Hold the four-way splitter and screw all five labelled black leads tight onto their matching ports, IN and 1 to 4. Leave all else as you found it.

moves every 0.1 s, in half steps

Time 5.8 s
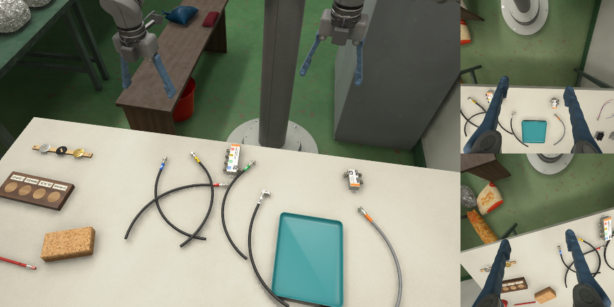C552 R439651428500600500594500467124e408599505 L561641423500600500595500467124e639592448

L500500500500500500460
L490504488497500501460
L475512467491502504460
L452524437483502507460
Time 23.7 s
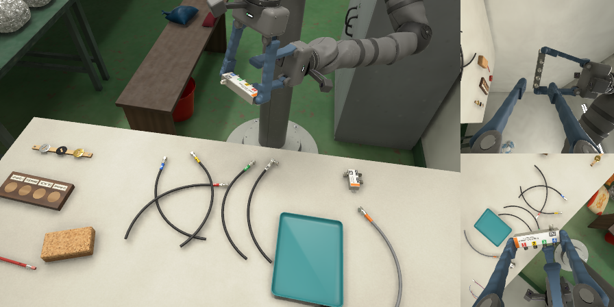C552 R504613383480597483436501577096e475579461 L508615394426474438520403517049e631644470

hold
hold
R512502508
R523506516
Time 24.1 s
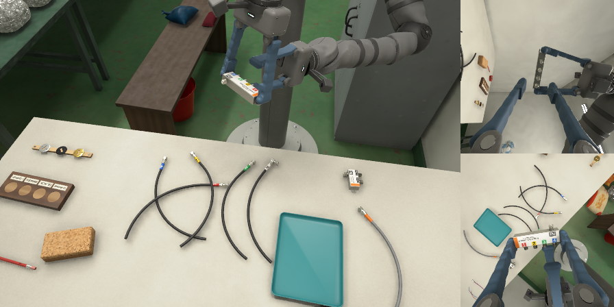C552 R504613384480596483436500577096e475579461 L508615394426474438520403517049e631644470

R540512532e490498502
R551518540502498501500e490494502
R550518542
R542516535
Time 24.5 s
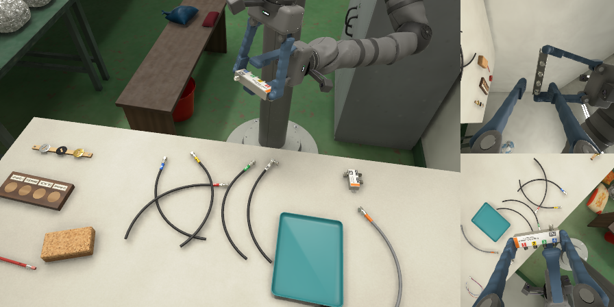C552 R512615389479596483435500576096e474578461 L508615394426474438520403517049e631644470

R528510524502500501500
hold
hold
hold
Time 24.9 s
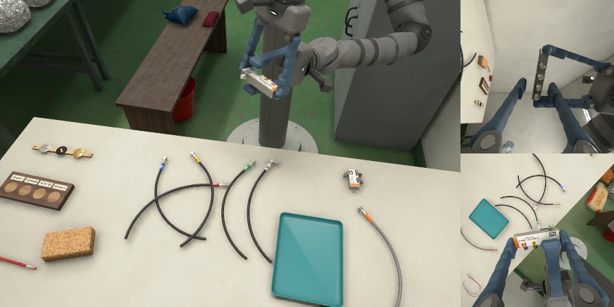C552 R514616391479596483436499576096e474578461 L508615394426474438520403517049e631644470

hold
L500500500500500500460
L500500500500500500460
L500500500500500500460
L500500500500500500460
L500500500500500500477
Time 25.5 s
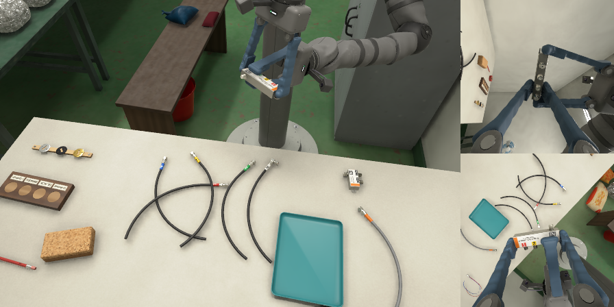C552 R514616391479596483436499576096e474578461 L508615394426474438520403517017e631644470

hold
hold
hold
R500498500500500500527
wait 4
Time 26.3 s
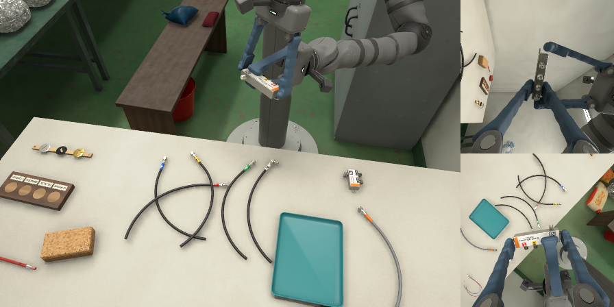C552 R514616391479596483436499576118e474578461 L508615394426474438520403517016e631644470

hold
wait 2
R503486504
R510460507
R514432512e506436505
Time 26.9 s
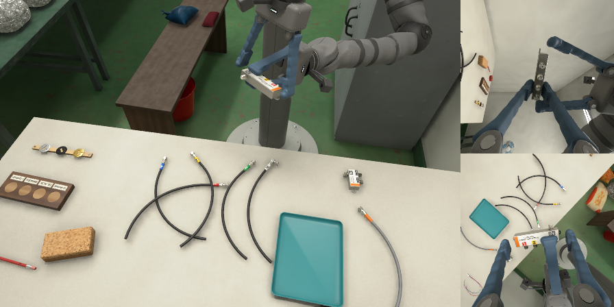C552 R514615391479596483436499576124e474577461 L508615394426474438520403517016e631644470

R519414515e512418508
R520406517 L512500495500498500500
R520404517 L534500486500494500500
R518426514499508497500 L567500471500488500500
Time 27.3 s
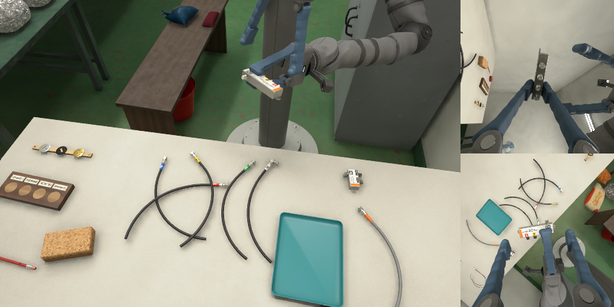C552 R517601394479596483436499576124e476565462 L509615394427474437520403517016e632644470

R512464506496520495500 L597500456500482500500
R505504498493538492500 L619498444498478499500e561490525
R502536492489556487500 L633498438498474499500e565488527
R499554488488570485500 L640498435500474500500e564488529
